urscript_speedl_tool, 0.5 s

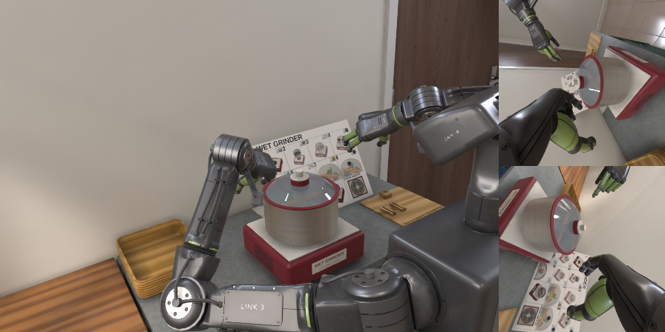R 292 426 1063, -2 69 72, -100 1 -3, 70, tips 15 4 124, 24 89 125, 6 89 125, -10 40 66, -21 39 60. L -30 447 901, -35 74 58, -86 0 -51, 41, tips 15 -9 124, 15 -85 125, 6 -43 74, -10 -41 66, -21 -39 60. Base. Camera 748, -3 40 92, 100 8 0

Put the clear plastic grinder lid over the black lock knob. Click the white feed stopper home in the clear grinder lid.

speedl(in_tool([0.003, 0.000, 0.002, 0.00, -0.02, 0.00]), a=5) # right
rq_move(68) # right
set_thumb([0.000, 0.000, 0.000]) # right
set_index([0.000, 0.000, 0.000]) # right
set_middle([0.000, 0.000, 0.000]) # right
set_ring([0.000, 0.000, 0.000]) # right
set_little([0.000, 0.000, 0.000]) # right
speedl(in_tool([0.000, 0.001, 0.000, 0.00, 0.00, 0.00]), a=5) # left
rq_move(148) # left
set_thumb([0.000, 0.000, 0.000]) # left
set_index([0.000, 0.000, 0.000]) # left
set_middle([0.000, 0.000, 0.000]) # left
set_ring([0.000, 0.000, 0.000]) # left
set_little([0.000, 0.000, 0.000]) # left
set_base([0.000, 0.000, 0.000])
